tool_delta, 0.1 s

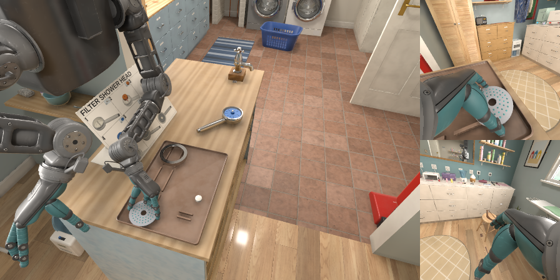R -321 517 231, 21 92 -35, -79 -5 -61, 96, tips 15 -12 123, 21 106 124, 4 106 125, -13 107 122. L -221 767 449, -15 89 -44, -94 0 33, 64, tips 15 8 124, 15 -98 125, 6 -44 66, -10 -41 58. Base. Camera 784, 0 69 72, 100 0 0

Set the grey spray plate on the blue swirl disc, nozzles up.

L503500496500500500485t500490502i500510502m500499498r500500500 B500500500
